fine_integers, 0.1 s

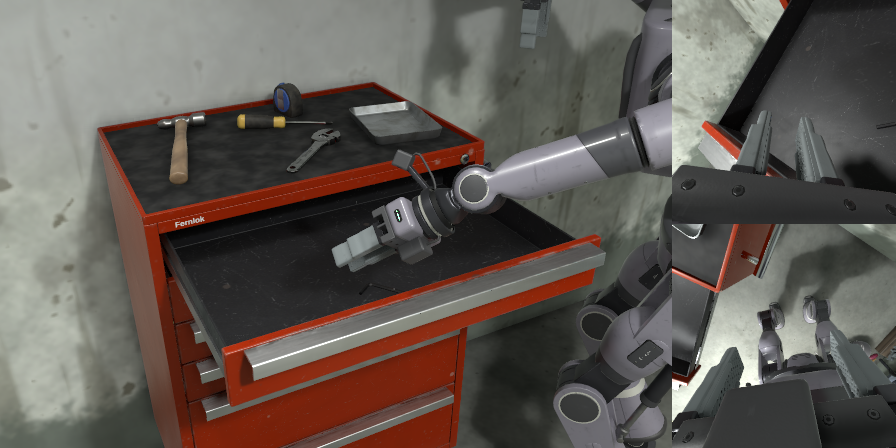R 340 22 304, 0 0 -100, 0 -100 0, 94. L 433 665 124, 79 26 -56, -17 -78 -60, 28. Camera 72 1397 628, 40 -78 -48, -89 -45 -2
34025,2191,30358,-31403,-6,-6,9400,43336,66531,12411,-23283,5939,-10775,2767

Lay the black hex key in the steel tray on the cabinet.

34046,2170,30366,-31400,-4,-7,9400,42959,64651,11177,-24910,4708,-10173,2767
